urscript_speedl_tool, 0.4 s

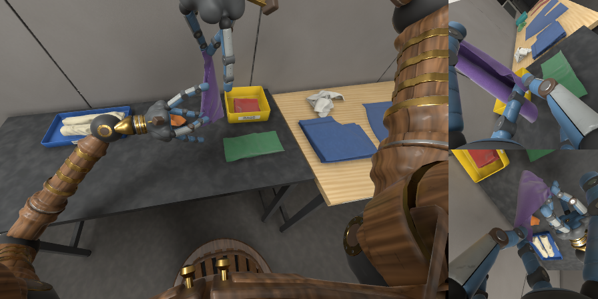R -39 211 468, -15 94 31, -90 0 -44, 0, tips 0 -3 178, 115 0 177, -12 5 181, -115 0 177. L -74 418 437, 93 16 33, 34 0 -94, 0, tips 0 10 182, 116 0 177, -2 -9 183, -116 0 177. Base. Head -10 54. Camera 648, 0 81 58, 100 0 0

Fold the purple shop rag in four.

speedl(in_tool([0.001, -0.007, 0.008, -0.15, -0.02, -0.39]), a=5) # right
rq_move(255) # right
set_thumb([0.000, 0.000, 0.000]) # right
set_index([0.000, 0.000, 0.000]) # right
set_middle([0.000, 0.000, 0.000]) # right
set_ring([0.000, 0.000, 0.000]) # right
speedl(in_tool([-0.003, -0.012, -0.037, -0.06, -0.07, 0.01]), a=5) # left
rq_move(255) # left
set_thumb([0.000, 0.000, 0.000]) # left
set_index([0.000, 0.000, 0.000]) # left
set_middle([0.000, 0.000, 0.000]) # left
set_ring([0.000, 0.000, 0.000]) # left
set_base([0.000, 0.000, 0.000])
set_head([0.00, 0.00])
